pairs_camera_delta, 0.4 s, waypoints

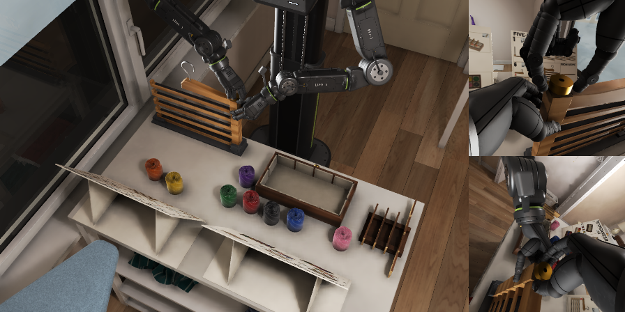R 3 -199 1655, 4 61 79, 70 54 -45, 31, tips 13 18 104, 19 61 105, 5 62 105, -8 34 55, -18 33 49. L 5 -156 1705, -66 13 74, 46 -72 53, 21, tips 13 -21 104, 20 -54 106, 4 -55 105, -9 -36 47, -19 -35 42. Base. Camera 1463, -4 -61 -79

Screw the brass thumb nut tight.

R: position x=+0 y=+1 z=+2 grip=-1 thumb thumb_x=+0 thumb_y=+1 thumb_z=+0 index index_x=+0 index_y=-3 index_z=+0 middle middle_x=+0 middle_y=-2 middle_z=+0 ring ring_x=+0 ring_y=+0 ring_z=+1 little little_x=+0 little_y=+0 little_z=+1 | L: position x=+1 y=+1 z=+1 rotation rx=+0.1 ry=+0.2 rz=-0.1 grip=-15 thumb thumb_x=+6 thumb_y=-43 thumb_z=-24 index index_x=-4 index_y=+27 index_z=-13 middle middle_x=+0 middle_y=+22 middle_z=-11 ring ring_x=+0 ring_y=+0 ring_z=+0 little little_x=+0 little_y=+0 little_z=+0 | base forward=+0 left=+0 turn_left=+0.0
